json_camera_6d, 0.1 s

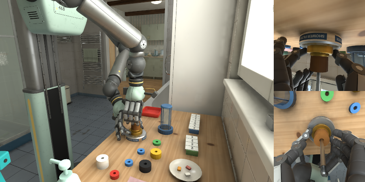R -3 117 721, 0 97 26, -37 24 -90, 59, tips 0 -39 145, 23 38 146, 0 37 147, -23 38 146. L -11 168 734, 53 75 -40, 74 -18 65, 52, tips 0 37 144, 23 -78 145, 0 -33 146, -23 -78 145. Base. Camera 385, 0 -97 -25
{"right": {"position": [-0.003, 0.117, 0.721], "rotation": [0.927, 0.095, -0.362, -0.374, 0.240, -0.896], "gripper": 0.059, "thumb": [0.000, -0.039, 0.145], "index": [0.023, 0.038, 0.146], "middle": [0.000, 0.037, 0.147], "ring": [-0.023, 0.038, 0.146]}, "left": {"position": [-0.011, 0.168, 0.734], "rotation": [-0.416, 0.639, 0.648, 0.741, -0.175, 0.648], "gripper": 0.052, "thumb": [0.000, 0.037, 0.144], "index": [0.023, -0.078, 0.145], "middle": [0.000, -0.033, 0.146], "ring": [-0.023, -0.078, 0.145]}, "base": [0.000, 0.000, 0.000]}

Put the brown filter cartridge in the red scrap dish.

{"right": {"position": [-0.002, 0.133, 0.725], "rotation": [0.927, 0.092, -0.363, -0.374, 0.241, -0.895], "gripper": 0.039, "thumb": [0.000, -0.027, 0.145], "index": [0.023, 0.026, 0.146], "middle": [0.000, 0.026, 0.147], "ring": [-0.023, 0.026, 0.146]}, "left": {"position": [-0.011, 0.171, 0.736], "rotation": [-0.416, 0.635, 0.651, 0.742, -0.177, 0.647], "gripper": 0.037, "thumb": [0.000, 0.005, 0.134], "index": [0.023, -0.078, 0.145], "middle": [0.000, 0.012, 0.127], "ring": [-0.023, -0.078, 0.145]}, "base": [0.000, 0.000, 0.000]}
